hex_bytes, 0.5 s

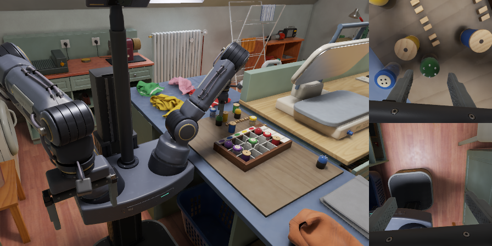R -195 461 403, 0 100 0, -84 0 -55, 110. L 225 645 1280, 0 100 0, -1 0 -100, 54. Base. Camera 1598, 2 50 87, 100 -4 0

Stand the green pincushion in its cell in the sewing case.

8028048028008008000008047ED81D800800800815800800800
